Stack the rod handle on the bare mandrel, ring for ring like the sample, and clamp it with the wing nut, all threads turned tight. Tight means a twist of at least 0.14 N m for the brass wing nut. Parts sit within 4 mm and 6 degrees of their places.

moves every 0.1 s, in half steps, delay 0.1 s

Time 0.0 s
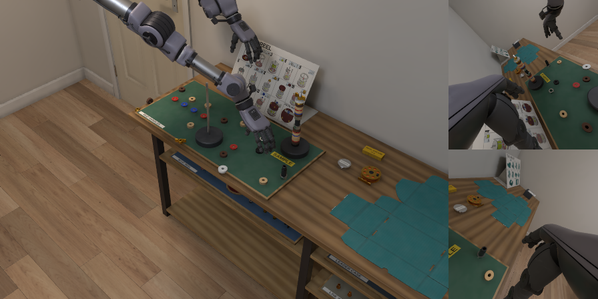C541 R525788591500600500572500431096t515488623i526605624m505606625r484606622l460602603e442690613 L513767703500600500428500569096t515512623i526395624m505394625r484394622l460398603e450702786

hold
Lm500502500
Lm500519499r501511501l500502501
Lm500544485r504542494l505524507
Lm500554462r505562467l511553495
Li500501500m500539457r503549448l512559467
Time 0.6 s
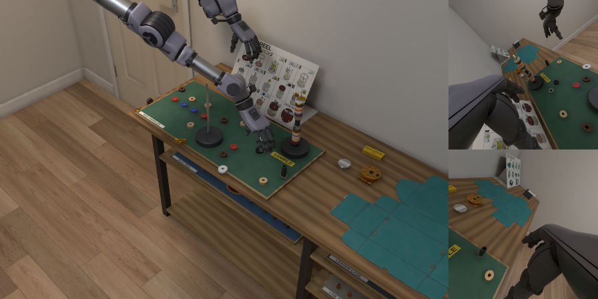C541 R525789591500600500572500431096t515488623i526605624m505606625r484606622l460602603e442690613 L513767703500600500428500569090t515512623i526395624m505418622r486412622l462406607e450702786

Lm500516470r501520459l507536454
Lm500504488r500503481l501509467
Li500499500m500501494r500501493l499498486
Li500501501m500500496r500500495l500499494
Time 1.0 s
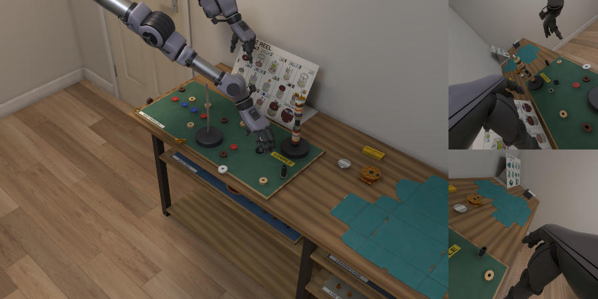C541 R525788591500600500572500431096t515488623i526605624m505606625r484606622l460602603e442690613 L513767703500600500428500569071t515512623i526396625m505456579r489460571l473463566e450702786

R498502494502500499500 Lt500497501i499508501
R495506482504502495500 Lt500493501i499512501
R489512459505504489500 L499500498t500490501i499512500
R483516437506506481500 L499500498500498500500t500489501i499510500
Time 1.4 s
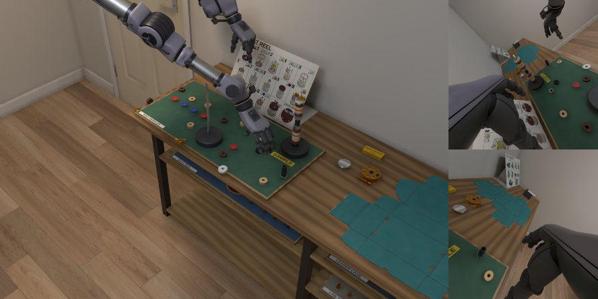C541 R525789589501600501572500430096t515488623i526605624m505606625r484606622l460602603e441690611 L513767703500600500428500569064t515509624i525404626m505456575r489460567l473462560e450702786

R471518413504510475500 L500498497t500490500i499510500
R465516398504512471500 L499498496498498501500t500490500i499510500
R463510394500514468500 Lt500489500i499510500
R456508394494516470500 L498498497498498501500t500489500i500505500
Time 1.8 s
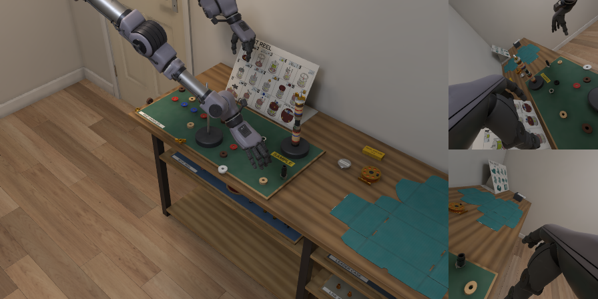C541 R520792572519598504566491426096t515488623i526605624m505606625r484606622l460602603e434694602 L513767703500600500427500569043t515495625i524417626m505456575r489460567l473463560e450703786

R460498397489516471500e445544477 L499498496497496500500t500497500i500504500r500500499
R458490398486518473500e436558489 L499498496497496500500t501487498i499516497m500500497r500500497l500500498
R458476398483518475500e432566504 L498498497498496501500t500501500i500501500m500500499r500500499l500500499
R465458408481516479500e433564512 L501496494498494501500t499500500m500500501r500500501l500500501
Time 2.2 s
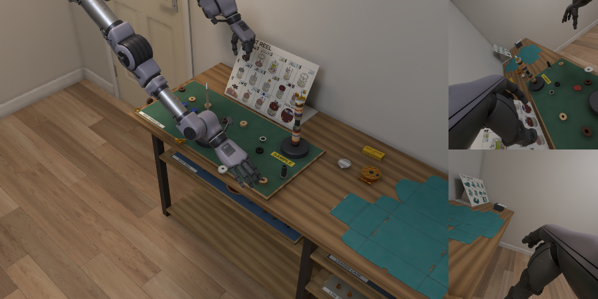C541 R512792549539592494553472420096t515488623i526605624m505606625r484606622l460602603e422703596 L513767702499600498426501567028t515485624i523428625m505456574r489460565l473463559e448704785

R468440420477514484500 L501496494498494501500t499502500l500500501
R472424439474514491500 L498496494498496501500t500499500m500500501
R477412457473516497500 L499496496497494500500
R480398468473520499500 L498496494496494501500
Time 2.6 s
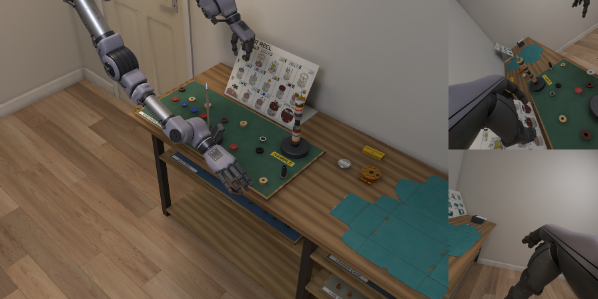C541 R506782532547585478541456420096t515488623i526605624m505606625r484606622l460602603e410715600 L513766701499600497423501564029t515484624i523424626m505456575r489460566l473463560e447705783

R482390478471522501500 L498496494497494502500
R485386489471524503500 L500496493497494502500
R481388494472524502500 L498496494496494501500
R479386495472522502500 L497496492496494501500
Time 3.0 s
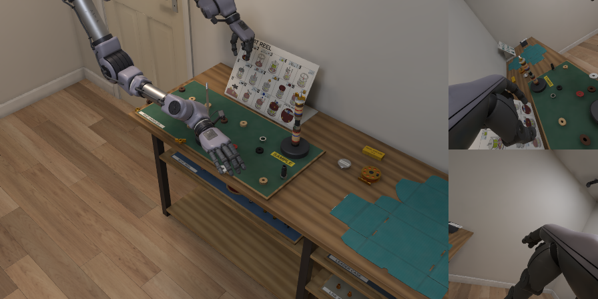C541 R501757525541578452529439426096t515488623i526605624m505606625r484606622l460602603e405722610 L512765699498600494420502560028t515484624i523424626m505456575r489460566l473463560e445707782

R477390494473520499500 L498496494498494501500
R474390491474516498500 L500496493498494501500
R472392488475510496500 L498496494498494501500
R467392484477506494500 L498498494498496501500
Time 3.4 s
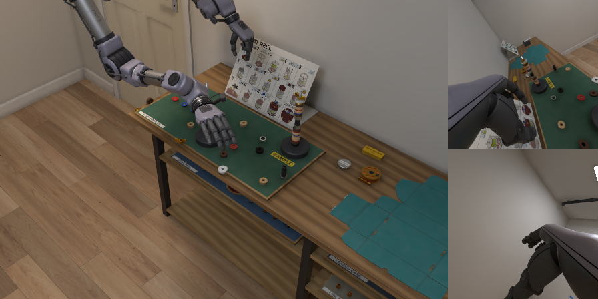C541 R495733523533566433519426436096t515488623i526605624m505606625r484606622l460602603e405724618 L512764698497600491418503557028t515484624i523424626m505456575r489460566l473463560e443709780

R466398482477504494500 L499498496498496501500
R465394481475502493500 L499498496498496501500
R462394480475500493500 L499496496497496500500
R461398479477500492500 L499498496497498500500
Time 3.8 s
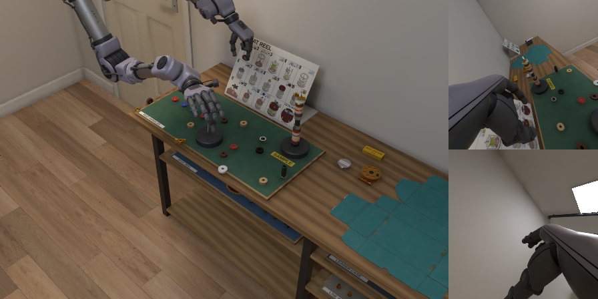C541 R488709519534552421513415449096t515488623i526605624m505606625r484606622l460602603e402725616 L512763697497599490416503554028t515484624i523424626m505456575r489460566l473463560e441711778

R461400479477498492500 L499498498498498501500
R461398479475498493500 L500498497498496501500
R460402481477498494500
R460402481478496493500
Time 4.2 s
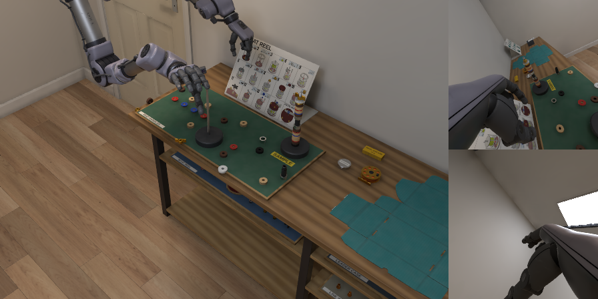C541 R479687514537536414509407465096t515488623i526605624m505606625r484606622l460602603e396725607 L512763696497599488415503552028t515484624i523424626m505456575r489460566l473463560e440711777

R466412482481496494500 L499500498
R473428485483498497500 L499498498498498501500
R479448490489498498500
R485464493492498499500
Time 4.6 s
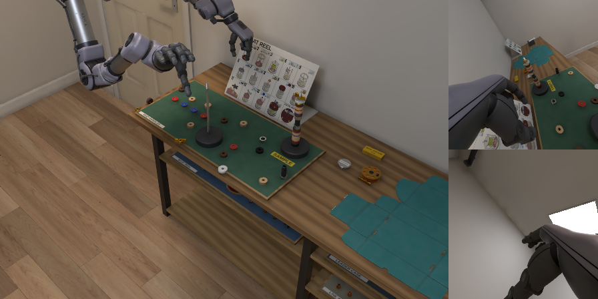C541 R472668510540522411506402479096t515488623i526605624m505606625r484606622l460602603e389721597 L511763695496599487414503551028t515484624i523424626m505456575r489460566l473463560e440712777

R492480496 L499500498
hold
hold
hold
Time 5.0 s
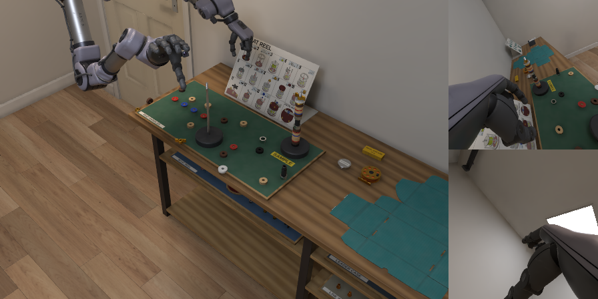C541 R470662510541518411506402482096t515488623i526605624m505606625r484606622l460602603e387720593 L511763695496599487414503551028t515484624i523424626m505456575r489460566l473463560e440712777

B500498501
B500493506
B500485514
B500475523
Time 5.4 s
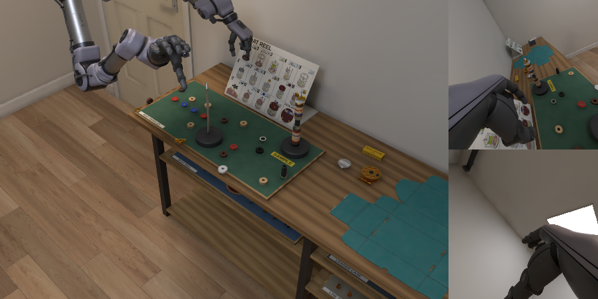C541 R471662509542518411506402482096t515488623i526605624m505606625r484606622l460602603e387720592 L510762695496599487413503550028t515484624i523424626m505456575r489460566l473463560e438712776

B501467531
B501459538
B502452544
B502445550
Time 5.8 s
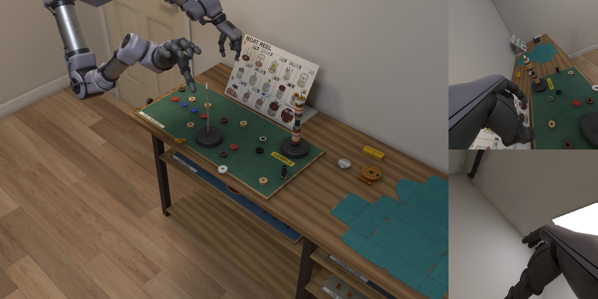C541 R477662506549518415507402483096t515488623i526605624m505606625r484606622l460602603e386720582 L501762695497599487410503543028t515484624i523424626m505456575r489460566l473463560e422711769

B503441554
B503437558
B503434561
B504431564
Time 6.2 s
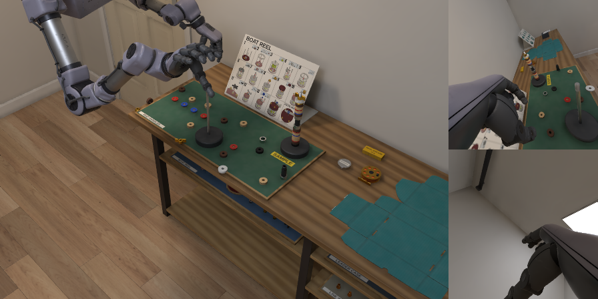C541 R490662500564518425510402485096t515488623i526605624m505606625r484606622l460602603e387720561 L479762690500599487403503525028t515484624i523424626m505456575r489460566l473463560e392711752

B504429566
B504430564
B504431564
B504433561
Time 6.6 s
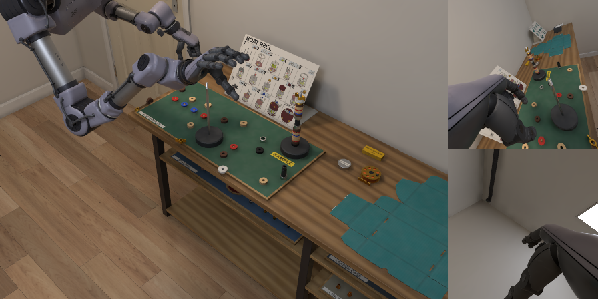C541 R505662497577518439513402487096t515488623i526605624m505606625r484606622l460602603e393720537 L457763681502599487400503506028t515484624i523424626m505456575r489460566l473463560e360711725

L503500500 B503435560
B503439556
R500500500 B502446550
B502451546
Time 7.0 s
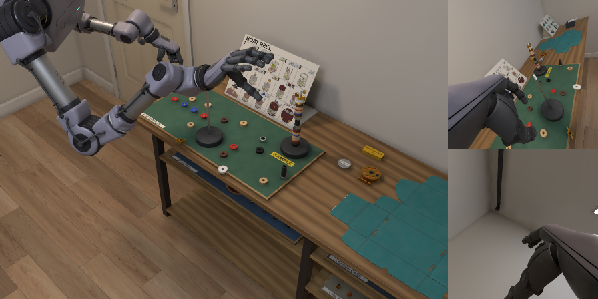C541 R518662496585518451515402489096t515488623i526605624m505606625r484606622l460602603e402720516 L442763671504599487401503490028t515484624i523424626m505456575r489460566l473463560e336712695

B501459538
B501466531
B501474524
B500482517
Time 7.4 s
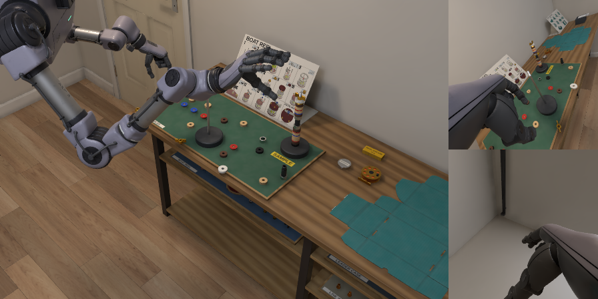C541 R528662498591518463516402491096t515488623i526605624m505606625r484606622l460602603e410720503 L431763661506599488403503478028t515484624i523424626m505456575r489460566l473463560e324712673

B500492508
hold
hold
hold
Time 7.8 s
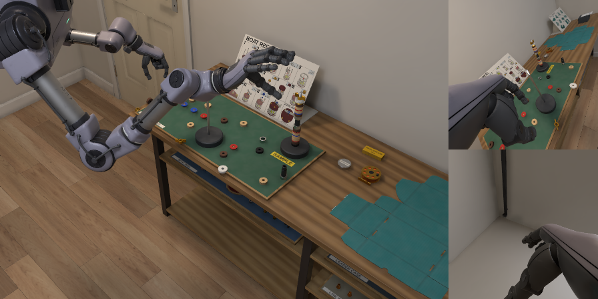C541 R530662499592518465517402492096t515488623i526605624m505606625r484606622l460602603e412720499 L429763660506599488403503475028t515484624i523424626m505456575r489460566l473463560e321712667

hold
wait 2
R500506500 L500506500
R500514500e500516500 L500516500e500516500
R500526500e502528499 L500526500e500528503
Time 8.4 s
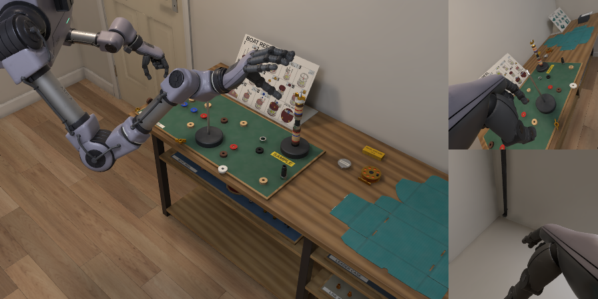C541 R530663498592518465516402492096t515488623i526605624m505606625r484606622l460602603e412720500 L429763660506599488403503476028t515484624i523424626m505456575r489460566l473463560e321712667

R500534500e502538499 L500534500e501536504
R500540500e500540500 L500540500e500540500
R500550500e497544502 L500550500e500546493
R500552500e495546503 L500552500e499546491
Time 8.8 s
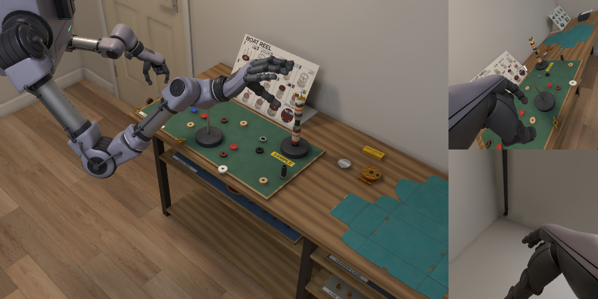C541 R530670498592518465516402492096t515488623i526605624m505606625r484606622l460602603e412727499 L429770660506599488403503476028t515484624i523424626m505456575r489460566l473463560e321719667

R500546500e498544501 L500546500e499542496
R500542500e500542500 L500540500e500542500
R500542500e500542500 L500540500e498542501
R500542500e500542500 L500542500e500542500
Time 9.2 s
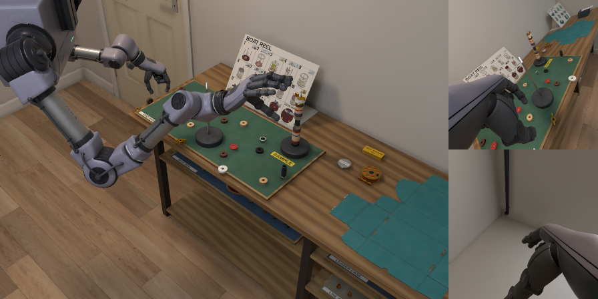C541 R530679498592518465516402492096t515488623i526605624m505606625r484606622l460602603e411737500 L429779660506599488403503476028t515484624i523424626m505456575r489460566l473463560e321729666

R500542500e500542500 L500542500e499542498
R500540500e500542500 L500540500e500542500
R500542500e500542500 L500542500e500542500
R500538500e500540500 L500540500e500540500
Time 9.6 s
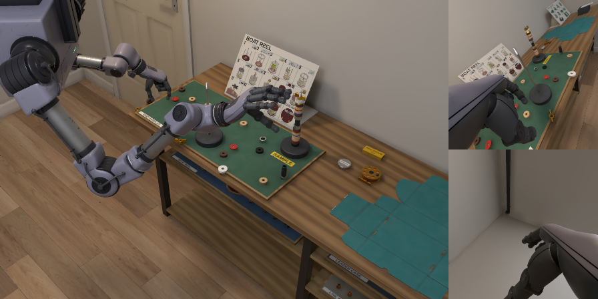C541 R530690498592519465517402492096t515488623i526605624m505606625r484606622l460602603e411746500 L429790660506599488403503475028t515484624i523424626m505456575r489460566l473463560e321738666

R500542500e500540500 L500542500e499540498
R500540500e500542500 L500540500e500540500
R500542500e500542500 L500540500e500542500
R500538500e502540499 L500538500e500540503
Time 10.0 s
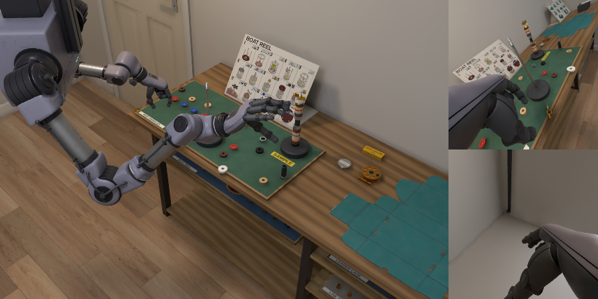C541 R530697498592518465517402492096t515488623i526605624m505606625r484606622l460602603e411754500 L429798660506599488403503476028t515484624i523424626m505456575r489460566l473463560e321747665

R500538500e502540499 L500540500e498540501
R500538500e500540500 L500540500e500540500
R500542500e498540501 L500540500e499540498
R500540500e500540500 L500540500e500540500
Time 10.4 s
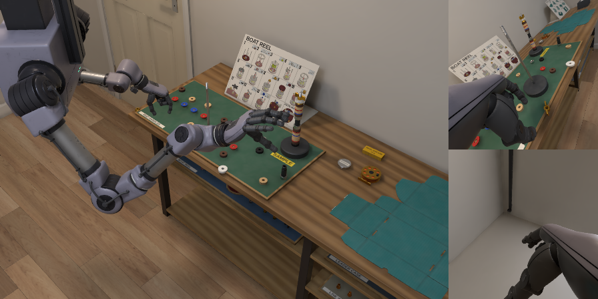C541 R530707498592518465516402492096t515488623i526605624m505606625r484606622l460602603e412763500 L429807660506599488403503476028t515484624i523424626m505456575r489460566l473463560e321755666

R500540500e500540500 L500540500e500540500
R500540500e500540500 L500540500e500540500
R500540500e500540500 L500538500e498540501
R500534500e502540499 L500534500e499538506
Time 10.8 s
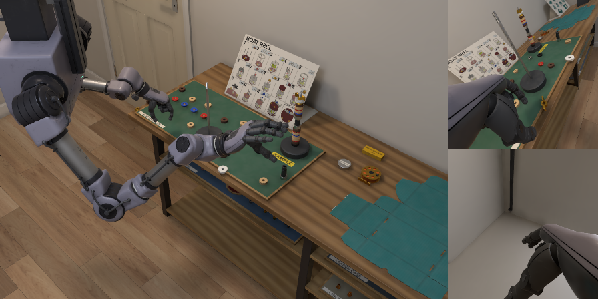C541 R530716498592518465517402492096t515488623i526605624m505606625r484606622l460602603e411772500 L429816660506599488403503476028t515484624i523424626m505456575r489460566l473463560e321764666

R500528500e508538497 L500528500e500536510
R500518500e506526498 L500520500e500524507
hold
R500502500
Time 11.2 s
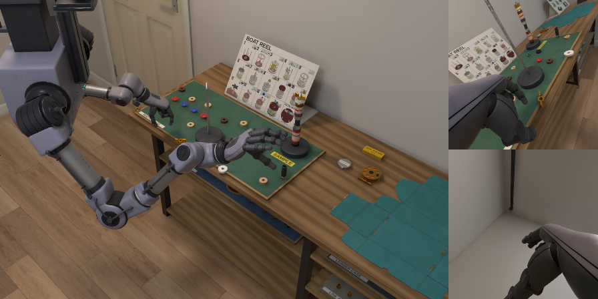C541 R530722498592518465517402492096t515488623i526605624m505606625r484606622l460602603e412779499 L429822660506599488403503475028t515484624i523424626m505456575r489460566l473463560e321771667

hold
hold
hold
L505502497497498500500
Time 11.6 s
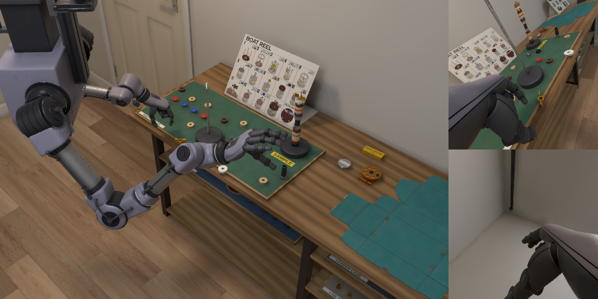C541 R530722498592518465517402492096t515488623i526605624m505606625r484606622l460602603e412779499 L429822660506599488403503476028t515484624i523424626m505456575r489460566l473463560e321771667

L511502492493496497500
L522502482488492494500
L533502474483488490500
L545502466478486489500
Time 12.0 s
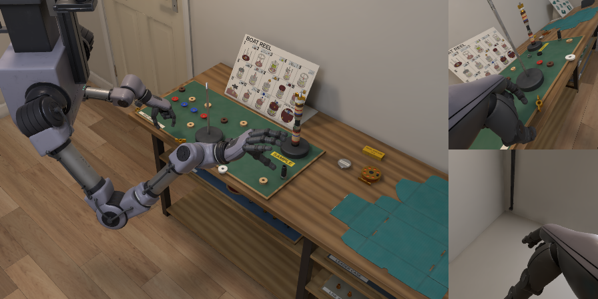C541 R530722499592518465517402492096t515488623i526605624m505606625r484606622l460602603e412779499 L433822657510598482404505471028t515484624i523424626m505456575r489460566l473463560e322774664

L554502462475484488500
L561504458472482488500
L561504455470482489500
L564504453470482489500
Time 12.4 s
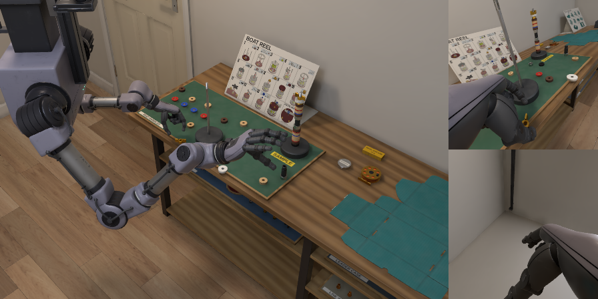C541 R530722499592518465517402492096t515488623i526605624m505606625r484606622l460602603e412779500 L443823649520593468408506460028t515484624i523424626m505456575r489460566l473463560e329783650

L571504451472482491500
L579504445470482492500
L584504442469484495500
L587506447473486497500
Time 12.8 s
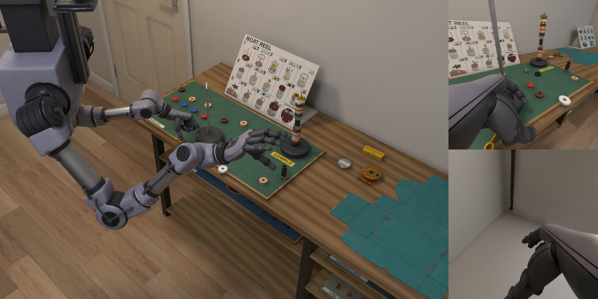C541 R530722498592518465516402492096t515488623i526605624m505606625r484606622l460602603e412779500 L461823636533580450416500446028t515484624i523424626m505456575r489460566l473463560e342790634

L590506454476488497500
L594506464482488498500
L599508477488488501500
L603510497496486505500
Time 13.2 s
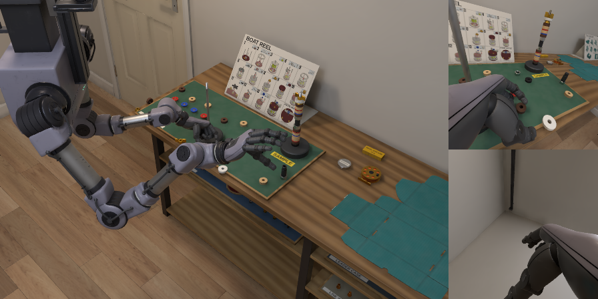C541 R530722498592518465517402492096t515488623i526605624m505606625r484606622l460602603e412779500 L481824626538571441421492439028t515484624i523424626m505456575r489460566l473463560e360793624

L600512518505484507500
L598514529513480508500
L593514535518476509500
L587512534521476512500
